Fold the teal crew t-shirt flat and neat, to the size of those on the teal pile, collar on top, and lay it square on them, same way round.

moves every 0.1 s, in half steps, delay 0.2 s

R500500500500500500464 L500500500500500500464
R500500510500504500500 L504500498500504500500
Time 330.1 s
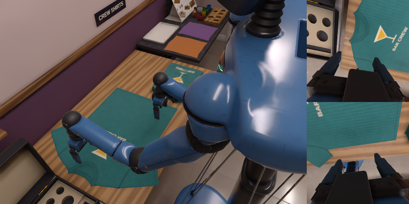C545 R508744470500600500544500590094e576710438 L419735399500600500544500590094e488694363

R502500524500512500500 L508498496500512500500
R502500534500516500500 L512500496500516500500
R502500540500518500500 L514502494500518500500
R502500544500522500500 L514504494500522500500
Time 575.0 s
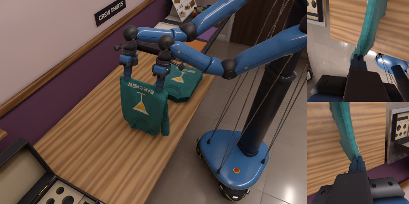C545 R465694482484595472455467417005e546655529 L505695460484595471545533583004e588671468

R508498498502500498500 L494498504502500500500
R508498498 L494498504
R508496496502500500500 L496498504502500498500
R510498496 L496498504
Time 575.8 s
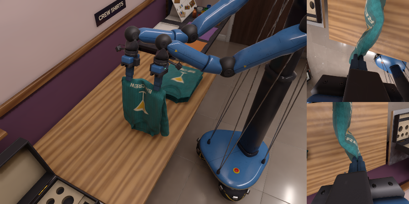C545 R468694481486595474454470416005e547657528 L503695462485595473545530584004e586668468

R506498498502500500500 L498498502
hold
L500498500
hold
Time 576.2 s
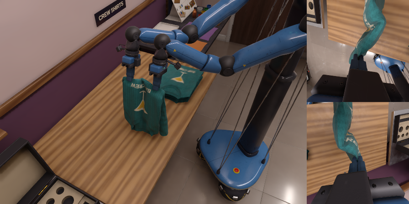C545 R469694480486596474454471416005e548657527 L502694462486596474545529584004e585666468

hold
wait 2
R500500500 L500500498
R500500498 L500500496
hold
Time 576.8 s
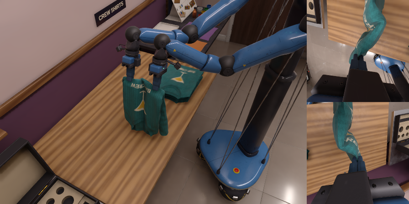C545 R469694480486596474454471416005e548657527 L502694462486596474545529584004e585666468

hold
R502498500
hold
hold
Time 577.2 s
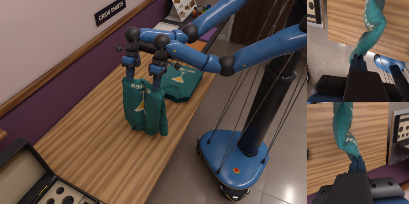C545 R468694480486596475454471416005e548657527 L501695462486596474545529584004e584666468

hold
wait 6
R498498502
R496498504 L502498498
R494498504498500500500 L504498498498500500500
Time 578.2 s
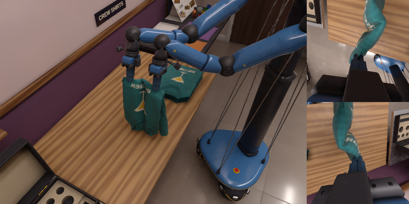C545 R469694480486596474454471416005e548657527 L502695462486596474545529584004e585666468

R492498504 L506500498
R492498504498500502500 L506500498
R492498506 L506498496498502502500
R492500506498500500500 L506498496
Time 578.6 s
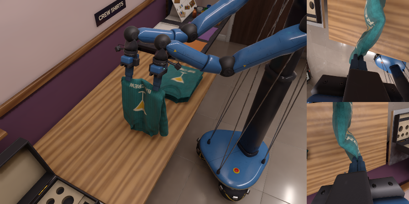C545 R467694481486595474454470416005e547655528 L502695461486595473545530584004e585667468

R490498504498500500500 L506498498498500500500
R490498506498500502500 L504498498
R490498506 L504498498498500502500
R494498504
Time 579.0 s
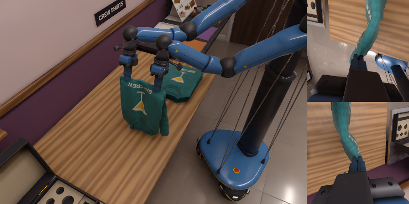C545 R465694482485595472455468417005e546654529 L503695461485595472546532583004e586668468

R496498502 L504498498
R498498502
hold
hold
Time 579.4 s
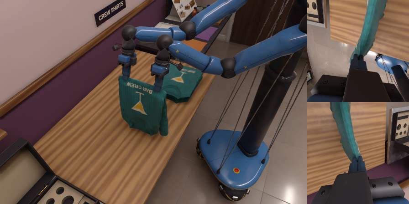C545 R463694483485595472455468417005e545653529 L504694460484595472546533583004e587669468

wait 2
B499499500
B496496500
B489491501
B482485501
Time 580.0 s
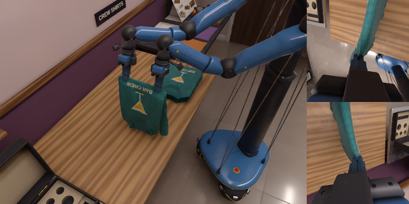C545 R463694483485595472455468417005e545653529 L504695460484595472546532583004e587669468

B476480500
B472476500
B467472500
B464469500
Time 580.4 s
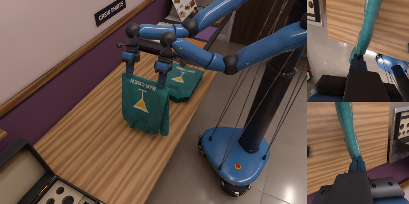C545 R468695492485595472455468417005e549653537 L509695469484595472545532583004e591669476

B461467500
B461467501
B461467501
B463468500
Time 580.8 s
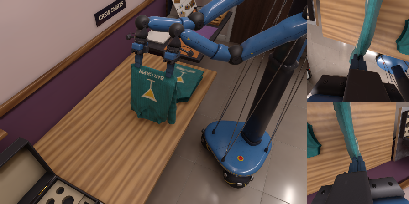C545 R479694512485595472455468417005e560653556 L520695489484595472545532583004e602669494

B465470500
B468473501
B473477501
B479482500
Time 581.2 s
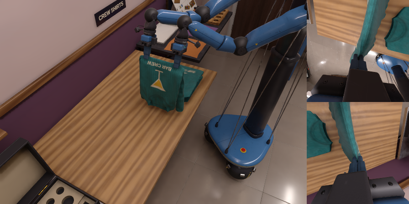C545 R490694530484595472455468417005e570653575 L531694508484594471545533583004e612669514

R498500494500500500500 B485487500
B491492500
hold
hold
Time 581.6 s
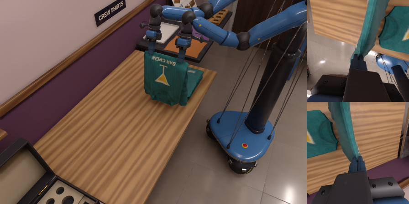C545 R496694540484594471455467417005e577653586 L537694518484594471545533583004e619669525

hold
R500500498 L500500498
hold
hold
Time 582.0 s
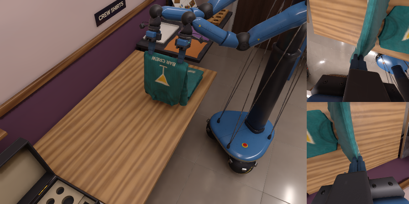C545 R495694540485595472455468417005e577653587 L536695517484595472545532583004e619669526

hold
hold
hold
hold
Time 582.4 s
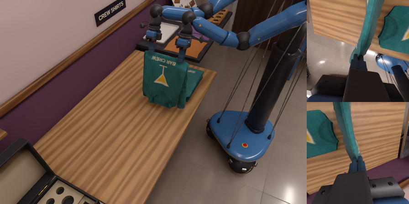C545 R495694540484595471455467417005e577653587 L536694518484595471545533583004e619669526

hold
hold
hold
hold
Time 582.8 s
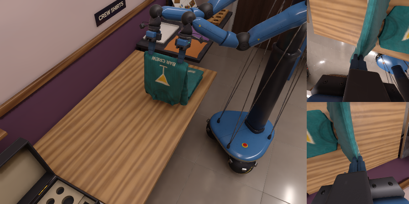C545 R495694540485595472455468417005e577653587 L536695517484595472545532583004e619669526

hold
hold
hold
hold
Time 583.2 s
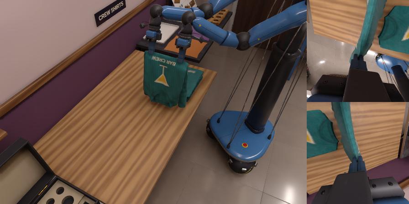C545 R495694540484595471455468417005e577653587 L536694518484595472545533583004e619669526

hold
hold
hold
hold
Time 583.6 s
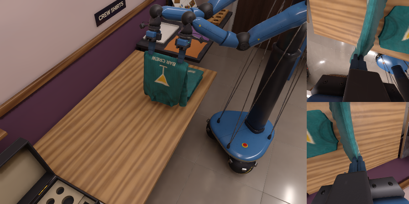C545 R495694540485595472455468417005e577653587 L536695517484595472545532583004e619669526

hold
hold
hold
hold
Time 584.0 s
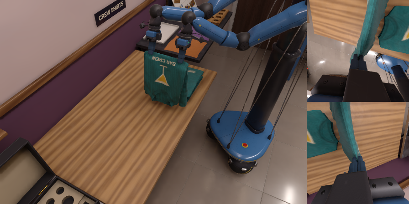C545 R495694540484595472455468417005e577653587 L536694517484595472545533583004e619669526

hold
hold
hold
hold
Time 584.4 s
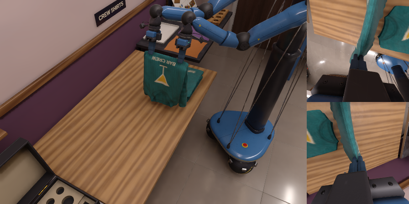C545 R495694540485595472455468417005e577653587 L536694517484595472545533583004e619669526

hold
hold
hold
hold
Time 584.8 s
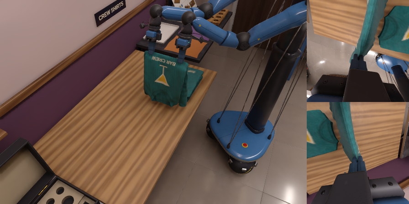C545 R495694540485595472455468417005e577653587 L536695517484595472545533583004e619669526

R506498508 L506498508
R510498516 L510498514
R514500520 L514498518
R514500520498500500500 L516498522
R514500522 L516500524498500500500
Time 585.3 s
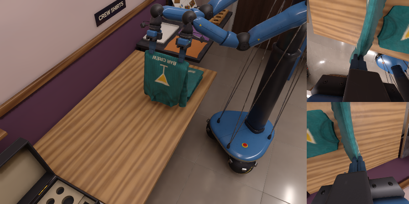C545 R496694542484595472455467417005e578656588 L537694519484595472545533583004e620670527

R514500524 L516500522
R514500524 L516500522
R514502524 L516500526500498500500
R516502524498498500500 L516500526498498500500
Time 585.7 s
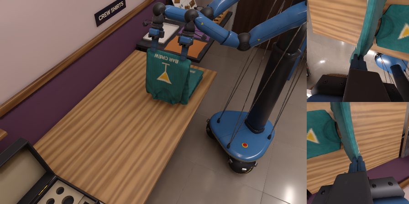C545 R499694547484594471455467417005e580661591 L541695524484594471545533583004e622672529

R514502526498498502500 L514502526
R514506528498500502500 L514504526498500502500
R514508526496500502500 L516506526496500502500
R514512524496500502500 L514512526496500502500
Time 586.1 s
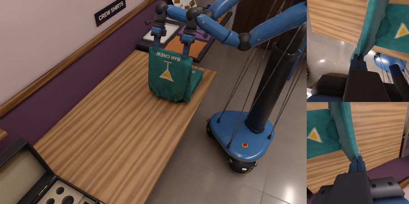C545 R502695553484594470456465417005e583667594 L544695530484594470544534583004e624674532

R514516524496500502500 L512514526496500502500
R512520524496500502500 L514518524494500502500
R512522524494500502500 L514522524494500504500
R514522526494500502500 L514522524496500504500
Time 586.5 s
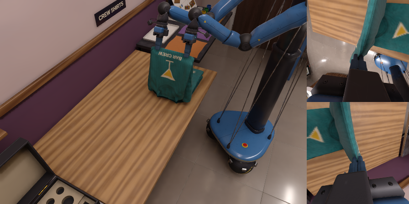C545 R505698558482593467457462418005e587673598 L547698536483593467544538582004e627676535

R514520526496500502500 L514522526496500502500
R514520524496500502500 L514522526496500502500
R512520524496500502500 L514520526496500502500
R512520526496500502500 L512520524496500502500
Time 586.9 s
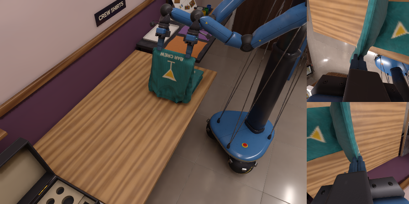C545 R508703564481591463457458420005e591679603 L550703541481591463543541580004e631679538

R512518524496500504500 L512520524496500502500
R512520524496500502500 L514518524496500502500
R512520524496500502500 L514518524496500502500
R512518524496500502500 L512520524496500502500
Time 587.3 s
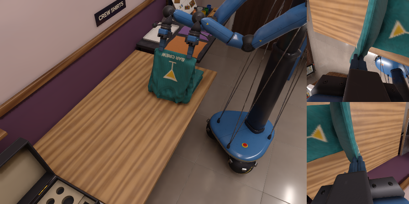C545 R511708569479589460458455421005e596684607 L552708547479590461542545579004e634681541

R512518522496500502500 L512520522496500502500
R512518520496500502500 L512518522496500502500
R512518520496500502500 L510516520496500502500
R510516520496500502500 L510516520496500502500
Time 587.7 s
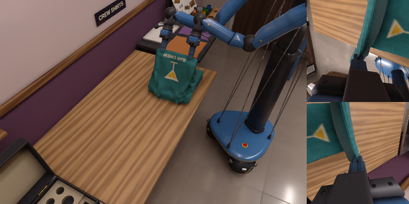C545 R514713574478588458459452422005e600688610 L555713552478588458541548578004e637683543

R510516518496500502500 L510516518496500502500
R508514518 L510516516
R508514516498500502500 L510516516498502502500
R508514514496500502500 L508514514498500502500
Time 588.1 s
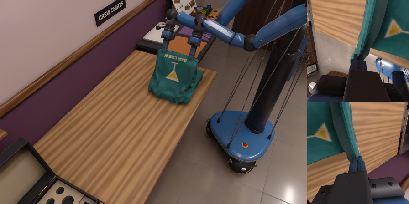C545 R516716579476586455459450424005e604691613 L557716556477586455541550576004e639684545

R508512512 L508512514498500502500
R506510512498500502500 L506510514498500502500
R504510510 L506508510
R504506506 L504504506498500500500
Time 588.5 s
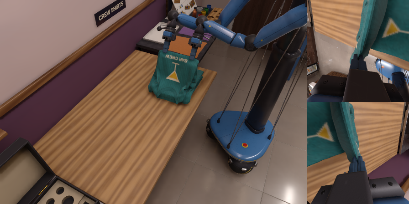C545 R517720582476585454460448425005e607693615 L559720560475585454540552575004e641685547

hold
hold
L500498498
hold
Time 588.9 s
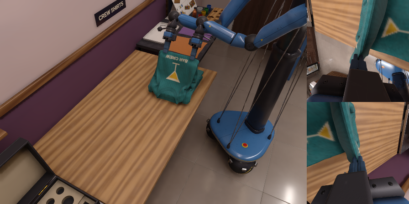C545 R518721583475585453460447425005e609694615 L559721561475585453540553575004e642685547

hold
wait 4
R498498498 L500500498 B499499500
R498498494 L498500494 B498498500
R498498494 L498498494 B497497500
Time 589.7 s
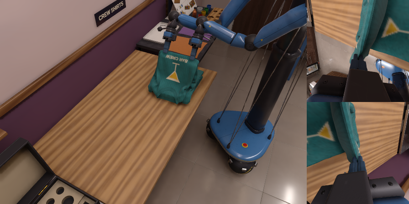C545 R518721583475585454460447425005e609694615 L559721560475585453540553575004e641685547

R498500494 L498498494 B497497500
R496500492 L496498490 B496496500
R494498488 L494500488 B495496500
R494498486 L494500486 B495495500
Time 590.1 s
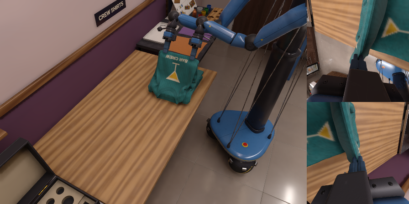C545 R518721583475585454460447425005e609693616 L559721561475585453540553575004e642685548

R494498484 L494498484 B494494500
R492498484 L494498482 B493493500
R492498484 L492498484 B493493500
R492498482 L492498482 B493492500
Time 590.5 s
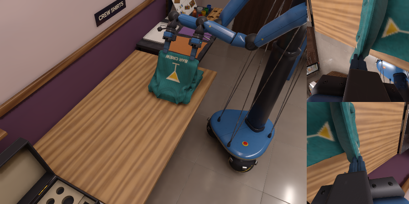C545 R518721582475585454460447425005e609692618 L559721560475585453540553575004e643685550

R490498478 L490500478 B491492500
R490498476 L490500478 B491491500
R490498476 L492498476 B491491500
R490498476 L490498474 B490490500
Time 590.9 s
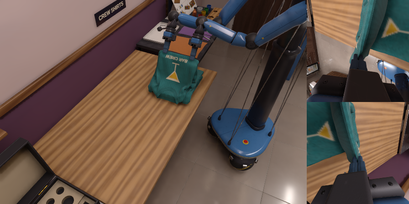C545 R517721583475585454460447425005e609691621 L559721560475585453540553575004e644685552

R488498476 L488500474 B489490500
R488498474 L488498474 B489489501
R488500472 L488498474 B489489500
R488498472 L488500472 B489489500
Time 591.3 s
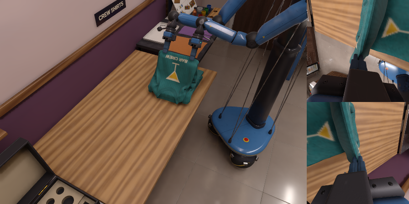C545 R517721583475585454460447425005e609689624 L559721560475585453540553575004e645685556

R488498472 L488500470 B489489500
R486498470 L486498470 B489489500
R486498470 L486498470 B488489500
R488500470 L488498470 B488488500
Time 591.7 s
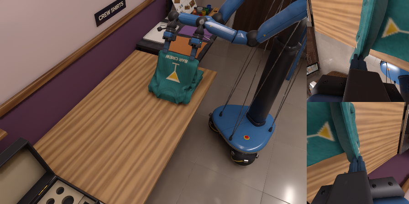C545 R518721583475585454460447425005e608686627 L559721560475585453540553575004e647685559

R486498470 L488498470 B488488500
R486498472 L486498472 B488488501
R486498470 L486500472 B488488500
R488498470 L488500470 B488488500
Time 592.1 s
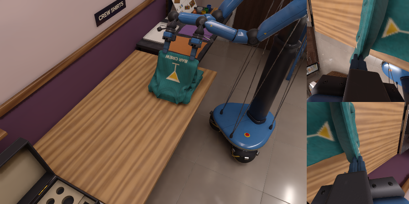C545 R517721582475585454460447425005e608683630 L559721560475585453540553575004e648684563

R486498472 L488498470 B488489500
R488498472 L488498470 B489489500
R488498472 L488498472 B489489500
R488500472 L488498472 B489489501
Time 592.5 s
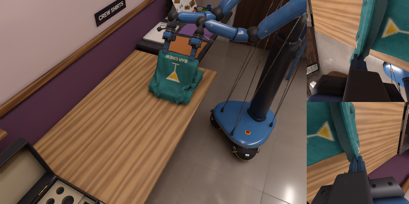C545 R517721583476585454460447425005e608679634 L559721560475585453540553575004e650683567

R488498474 L488498474 B489490500
R490498474 L488500476 B490490500
R488498476 L490500474 B490490500
R490498478 L490498476 B491491500
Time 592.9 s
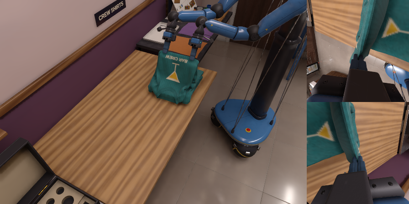C545 R517721582475585454460447425005e607674636 L559721560475585453540553575004e651682571

R490498478 L490498478 B491492500
R490498478 L492500478 B492492500
R492498480 L492500480 B492492500
R492498482 L492498484 B493493500
